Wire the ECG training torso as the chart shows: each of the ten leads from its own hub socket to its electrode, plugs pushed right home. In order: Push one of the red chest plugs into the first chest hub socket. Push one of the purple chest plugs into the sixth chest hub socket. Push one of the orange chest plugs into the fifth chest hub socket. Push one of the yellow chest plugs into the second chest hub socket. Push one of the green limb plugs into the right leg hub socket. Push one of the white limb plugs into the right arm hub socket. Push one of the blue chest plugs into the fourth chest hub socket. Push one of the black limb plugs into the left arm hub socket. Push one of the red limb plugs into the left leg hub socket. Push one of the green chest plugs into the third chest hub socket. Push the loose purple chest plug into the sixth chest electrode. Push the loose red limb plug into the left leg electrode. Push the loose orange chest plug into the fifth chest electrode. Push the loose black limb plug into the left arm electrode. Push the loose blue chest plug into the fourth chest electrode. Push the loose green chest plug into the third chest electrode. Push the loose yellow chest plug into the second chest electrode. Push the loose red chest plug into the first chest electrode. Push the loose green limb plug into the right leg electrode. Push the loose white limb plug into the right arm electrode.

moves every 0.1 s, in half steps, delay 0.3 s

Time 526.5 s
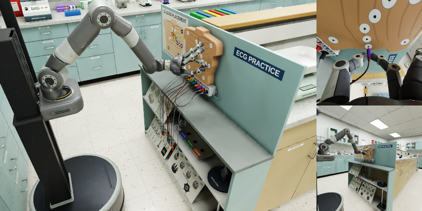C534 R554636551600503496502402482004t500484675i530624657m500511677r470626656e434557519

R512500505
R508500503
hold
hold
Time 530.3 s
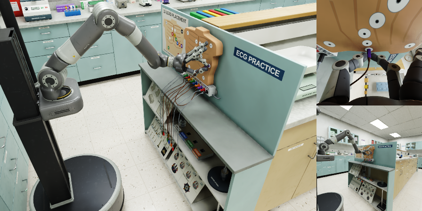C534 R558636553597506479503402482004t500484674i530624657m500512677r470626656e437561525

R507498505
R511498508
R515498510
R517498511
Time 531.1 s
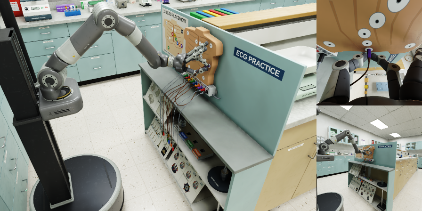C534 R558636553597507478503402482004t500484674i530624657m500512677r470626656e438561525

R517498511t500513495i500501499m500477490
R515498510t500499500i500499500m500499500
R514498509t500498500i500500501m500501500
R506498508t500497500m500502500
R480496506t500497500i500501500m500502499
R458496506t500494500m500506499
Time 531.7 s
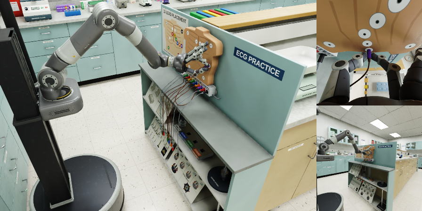C534 R560636553598507479503402482008t500483674i530623658m500514678r470626656e438561525

R429500508496498502500t500494501m500507500r500499501
R408504510490496503500t500497501m500505500
R396508512486494503500t500499501e462466504
R395514515484494504500i500500499e464472505
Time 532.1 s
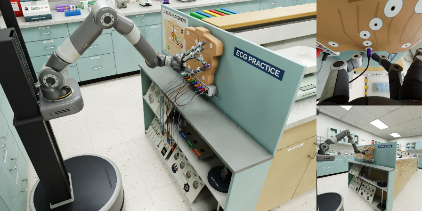C534 R551636555598507480503401483018t500478674i530624657m500519677r470626656e434557526

R397524515480492506500m500500501e471480513
R402538515476490506500i500501499e482488516
R416558512472488508500
R432574509470486511500
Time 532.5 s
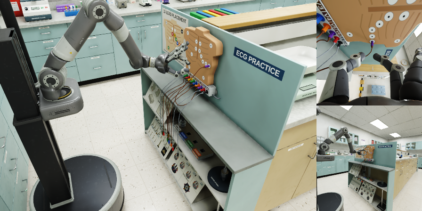C534 R527639558599508485507400496022t500477675i530623658m500521678r470625657e426550528

R442582506468484512500
R448584505467484511500
R451584505467484511500e534538523
R451582505468484512500e534540523
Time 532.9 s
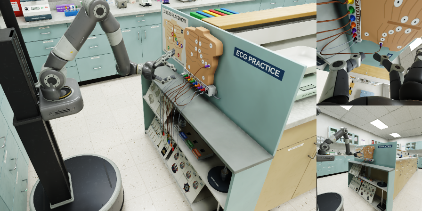C534 R510657561599514495514404523021t500477675i530625657m500521678r470625657e428553532

R450582504468484512500e532542526
R451582505468484512500e529546530
R454582506470484511500e527548531
R455578505470484511500e525548530
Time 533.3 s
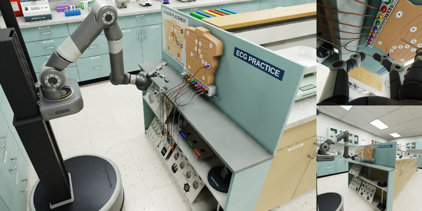C534 R500673562598521502517413545021t500477675i530625657m500521678r470625657e435563538

R465574502470482511500e524544519
R475568504473478512500e520536512
R487560500474476511500
R494552501477474512500
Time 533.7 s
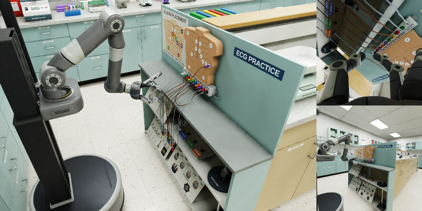C534 R491691563595530509516428567021t500477675i530625657m500521678r470625657e441573544

R498548501477472512500
R502546499477472512500
R503544501479472511500
R503542501479472511500
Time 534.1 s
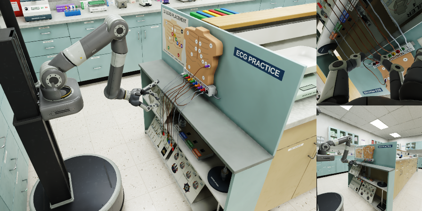C534 R489703564589540521506443582021t500477675i530625657m500521678r470625657e444579545

R502544499477472512500
R503544501477472512500
R503542501477472512500
R503542501478474514500
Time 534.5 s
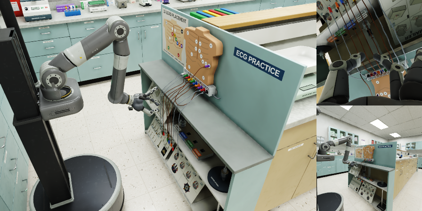C534 R489714564580551531491459591021t500477675i530625657m500521678r470625657e445580546

R502542504479474511500
R504542503479472511500
R503544501477472512500
R503544501477474512500
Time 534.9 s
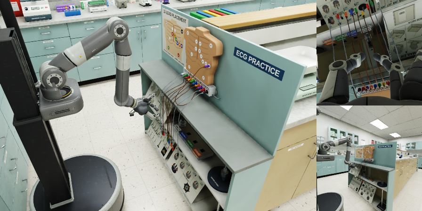C534 R489724565569563537475473593021t500477675i530625657m500521678r470625657e444582549

R504546503477474512500
R506550503476472510500
R510562502478472509500
R514574501480472508500
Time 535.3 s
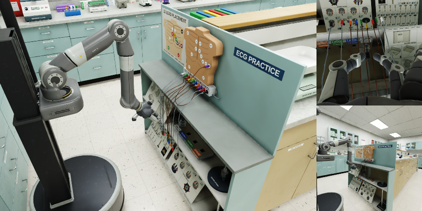C534 R490734566555575538456487589021t500477675i530625657m500521678r470625657e444585553

R522584500480474506500
R524588499484476504500
R520574499488482504500
R514550497494490501500
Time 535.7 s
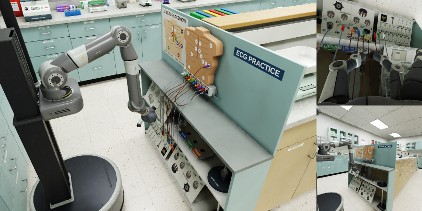C534 R493751566542583536438498579021t500477675i530625657m500521678r470625657e446597558

R508524498497494499500
hold
hold
hold
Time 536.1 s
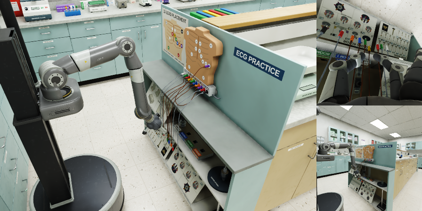C534 R496763565538586535430501572021t500477675i530625657m500521678r470625657e449609558

hold
R506508486500498500500
R515520468500494500500
R524532447501490502500
R530540432501488502500
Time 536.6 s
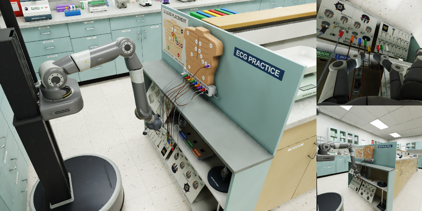C534 R497764564538586535430502571021t500477675i530625657m500521678r470625657e450609557

R532546422502486499500
R533548421502484499500
R534544428503486501500
R531538443500488500500
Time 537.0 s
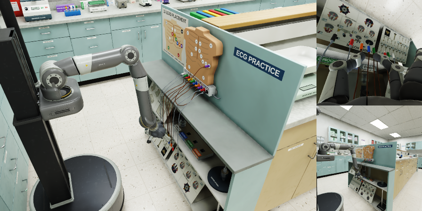C534 R503772551534586539424501565021t500477675i530625657m500521678r470625657e457619545

R528528472500492500500
R528518501500496500500
R527510517
R525506525
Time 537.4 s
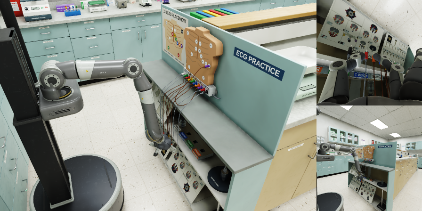C534 R510781539530585543418500557021t500477675i530625657m500521678r470625657e460630534

R521504527
R517504523
R510502515
hold
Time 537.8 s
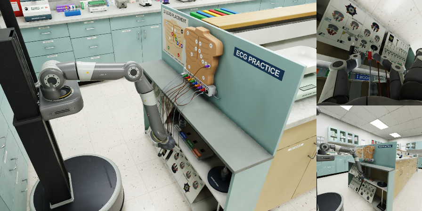C534 R516783544529586543417500557021t500477675i530625657m500521678r470625657e460634535

hold
hold
hold
hold
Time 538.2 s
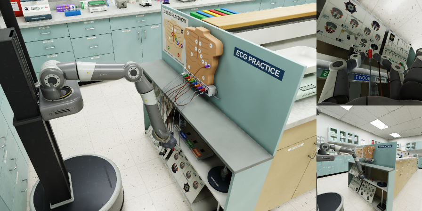C534 R516783545530586542418500557021t500477675i530625657m500521678r470625657e459634536

R497498499500498500500t500504501m500494500
R496498500501498497500
Rt500504500m500494499
R498500501t500506500m500494500
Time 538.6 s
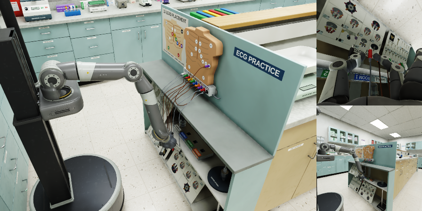C534 R516783545529586543417500556020t500477676i530625657m500520679r470625657e459634536

Rt500506500m500494500
Rt500501500m500499500
Rt500512495i500497503m500481491r500498502
Rt500523489i500493506m500465481r500494505
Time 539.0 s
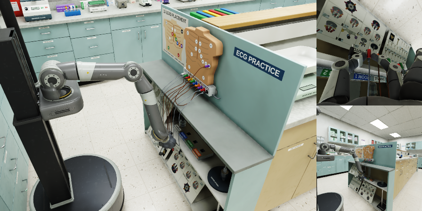C534 R516783546530585543417501556009t500482676i530625657m500515679r470625657e460634536

Rt500530484i500493506m500456472r500492507
Ri500492506m500457473r500492506
Ri500492506r500492506
Ri500492506r500492506
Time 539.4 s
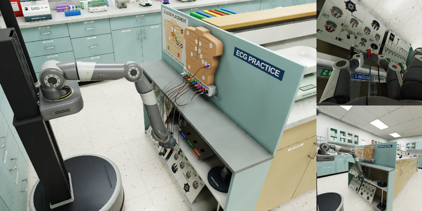C534 R516783546530585543417501556005t500484675i530619662m500513678r470620661e460634536

Ri500492505r500492505
Ri500492505r500492505
R498498496i500492505r500493504
R489492483i500492505r500492504
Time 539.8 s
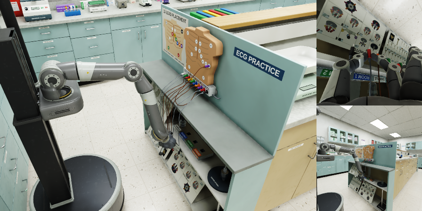C534 R516783546530585543417501556005t500485675i530610669m500513678r470610668e460634536

R477480469
R461458469504506503500i500497501r500494503
R447438476508516503500r500494503
R442422497513524502500i500499500
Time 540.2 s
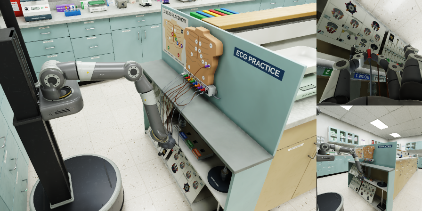C534 R513781542530585543417501556005t500485675i530600674m500513678r470601674e460631535

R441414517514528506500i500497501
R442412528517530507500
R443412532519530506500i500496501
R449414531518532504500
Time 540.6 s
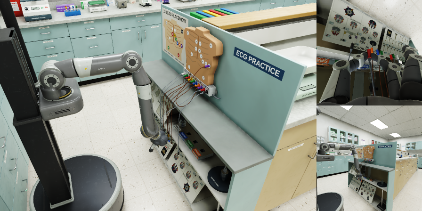C534 R501764540536583544428494569005t500485675i530598675m500513678r470595676e460612532

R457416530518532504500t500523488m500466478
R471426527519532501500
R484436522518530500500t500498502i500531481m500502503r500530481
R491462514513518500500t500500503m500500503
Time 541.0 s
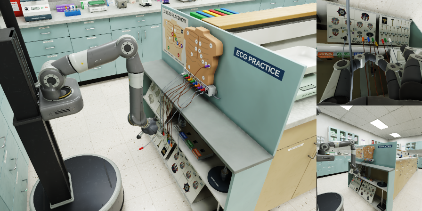C534 R490745547544578544448482583000t500489673i530594676m500505675r470595676e456593530

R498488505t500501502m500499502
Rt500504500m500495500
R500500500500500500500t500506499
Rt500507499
